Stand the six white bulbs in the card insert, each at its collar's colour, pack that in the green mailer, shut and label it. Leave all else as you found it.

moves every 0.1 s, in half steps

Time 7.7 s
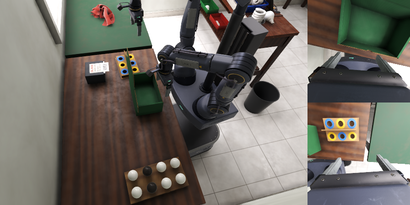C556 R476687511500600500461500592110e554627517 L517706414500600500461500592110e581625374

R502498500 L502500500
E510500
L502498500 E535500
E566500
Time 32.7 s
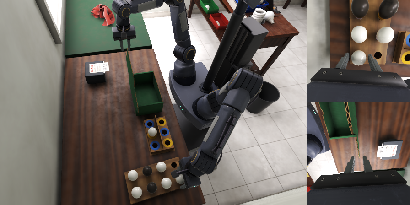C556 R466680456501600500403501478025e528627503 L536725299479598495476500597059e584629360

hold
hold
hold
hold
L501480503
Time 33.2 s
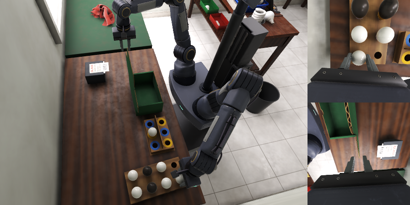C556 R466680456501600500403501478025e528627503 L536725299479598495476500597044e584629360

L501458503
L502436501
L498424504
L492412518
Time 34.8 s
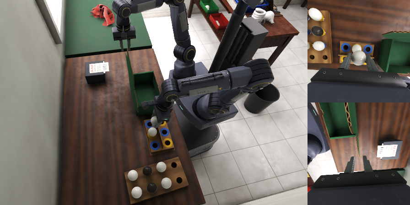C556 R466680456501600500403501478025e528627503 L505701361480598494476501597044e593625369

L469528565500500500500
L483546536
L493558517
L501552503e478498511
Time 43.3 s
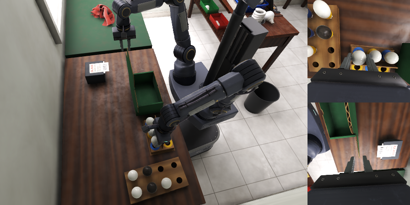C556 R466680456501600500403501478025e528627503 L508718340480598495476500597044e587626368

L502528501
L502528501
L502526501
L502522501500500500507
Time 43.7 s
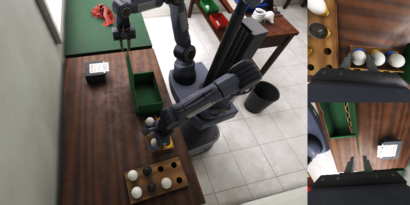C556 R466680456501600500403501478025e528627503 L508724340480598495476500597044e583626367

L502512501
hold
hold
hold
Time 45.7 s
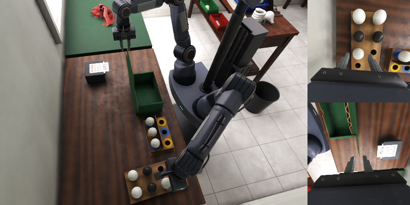C556 R466680456501600500403501478025e528627503 L520714294480598495477500597058e578632357

L500518500
L499506502
hold
hold
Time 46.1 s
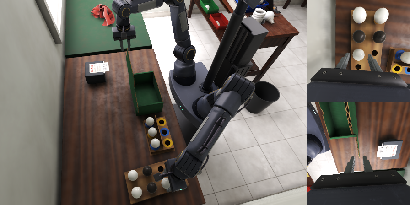C556 R466680456501600500403501478025e528627503 L520716294479598495477500597058e577632356

L502512501
L502524501
L501534503
L501534503
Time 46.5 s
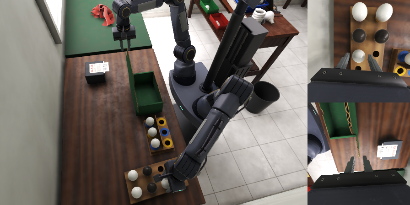C556 R466680456501600500403501478025e528627503 L520721294480598495477500597058e576633355

L501532503
L502524501
L502510501
hold
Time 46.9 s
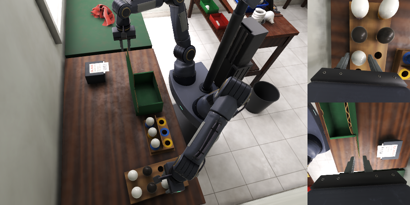C556 R466680456501600500403501478025e528627503 L520725294479598495477500597058e574634354

L501498503
L502500501500500500485
hold
L502498501
hold
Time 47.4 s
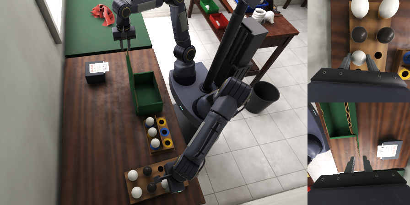C556 R466680456501600500403501478025e528627503 L520726294479598495477500597044e574634354

L501498503500500500497
hold
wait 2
L502478501
L502456501
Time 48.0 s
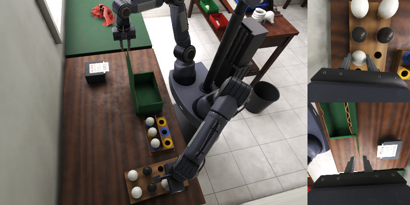C556 R466680456501600500403501478025e528627503 L520724294480598495477500597043e575634354

L502434501e510488517
L500422504
L498410521
L499412543
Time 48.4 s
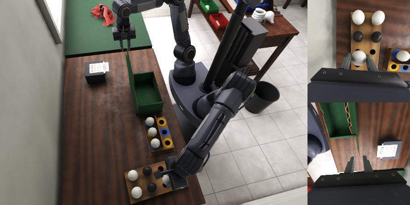C556 R466680456501600500403501478025e528627503 L520709296479598495477500597043e579631359

L499440580
L497476611
L496496624
L497498627
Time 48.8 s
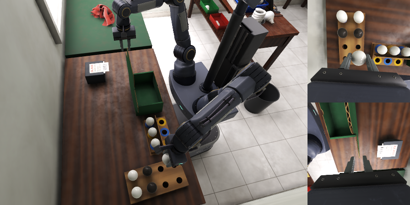C556 R466680456501600500403501478025e528627503 L519701317479598495477500597043e593626366

L497498627
L497500627500498500500
L498500625
L497498622
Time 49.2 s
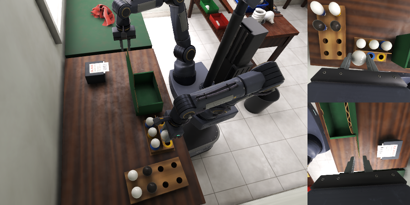C556 R466680456501600500403501478025e528627503 L518701343479598494476501597043e604627367

L496498624
L496502620
L499514601
L500530574
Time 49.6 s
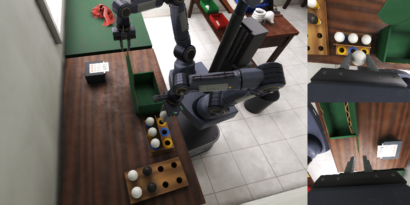C556 R466680456501600500403501478025e528627503 L517702368479598494476501597043e606627367

L499548543
L501558518
L503552503
L502536501
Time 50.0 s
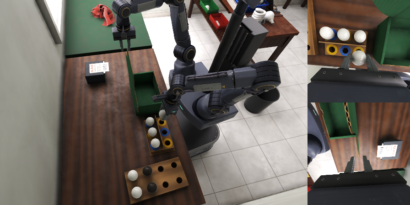C556 R466680456501600500403501478025e528627503 L517713374480598494476500597043e601626368

L502520501
L502506501
hold
hold
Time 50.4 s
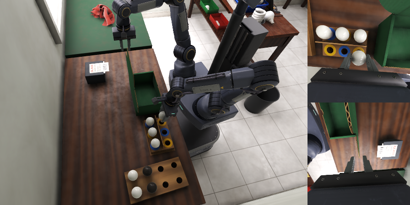C556 R466680456501600500403501478025e528627503 L517716374480598495476500597043e600626368

L500510500
L500522500
L502530501
L502530501
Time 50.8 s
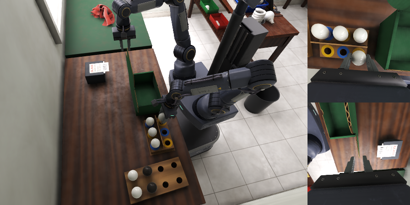C556 R466680456501600500403501478025e528627503 L517721374480598495476500597043e598626368

L502526501
L502522501500500500507
L502512501
L502504501
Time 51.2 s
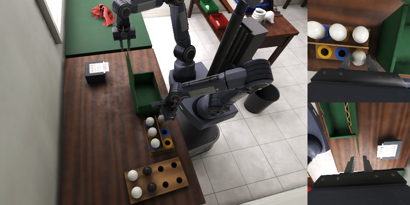C556 R466680456501600500403501478025e528627503 L517725374480598495476500597043e595625369

hold
hold
hold
hold
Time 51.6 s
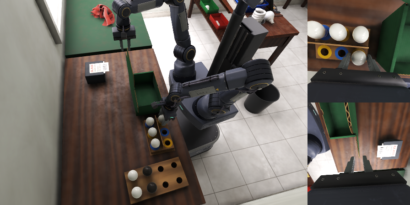C556 R466680456501600500403501478025e528627503 L517725374480598495476500597050e595625369

hold
hold
L502476501
L501450498
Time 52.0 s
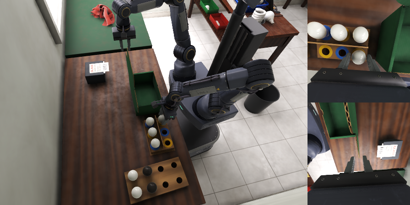C556 R466680456501600500403501478025e528627503 L517722374480598495476500597050e596625368

L494424489
L486414470
L468438435
L454478401500500500503
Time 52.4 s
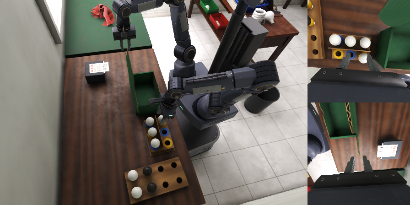C556 R466680456501600500403501478025e528627503 L512708364480598495476500597050e600626368

L446498385
L445500378498500499504
L446500378
L445502378e412516487
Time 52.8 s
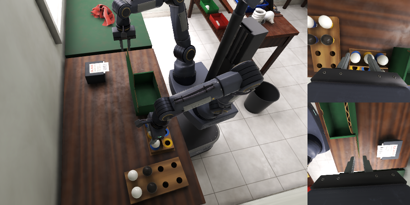C556 R466680456500600500403501478025e528627503 L500708338480598495476500597054e585627366

L444502379
L445500382499500502503
L447500383
L450502391
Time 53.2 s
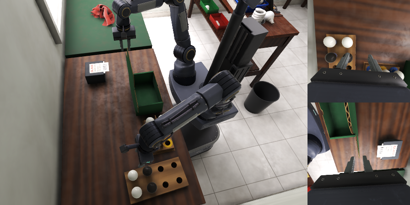C556 R466680456500600500403500478025e528627503 L489708313480598495476500597057e566633360

L458514413
L471526440
L487530469
L496530488
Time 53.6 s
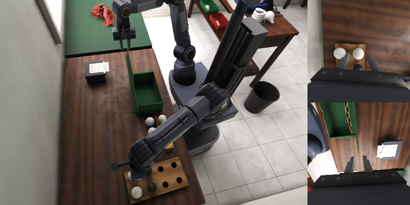C556 R466680456500600500403501478025e528627503 L483714302480598495476500597057e556642353

L499518497
L499506502
L501500503
hold
hold
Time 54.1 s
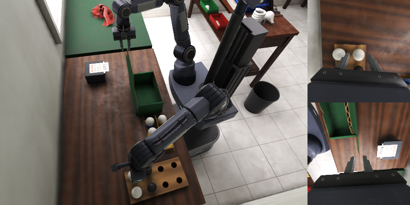C556 R466680456501600500403501478025e528627503 L483716302480598495476500597057e555643353

hold
L502510501
L503522503
L503532503
L501534503
